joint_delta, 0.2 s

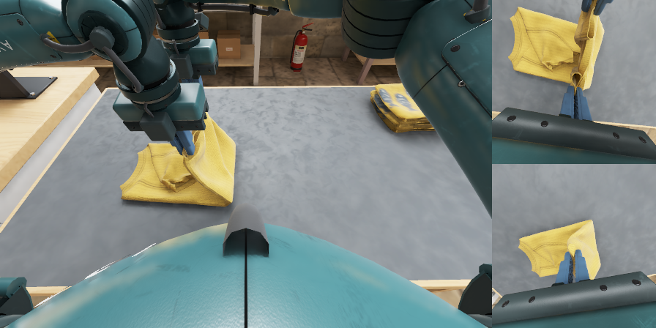R joints 112 -15 -113 49 -54 88 61, 487 108 1013, -4 -4 -100, -5 -100 5, 6. L joints 100 41 -82 127 -83 93 85, 352 109 1014, 13 -5 -99, -4 -100 5, 4. Torso joints 360. Base. Head 0 52. Camera 105 0 1281, 62 0 -79, 0 -100 0

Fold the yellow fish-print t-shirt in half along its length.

R501507500508499499500499 L500496500496499499498496 B500500500
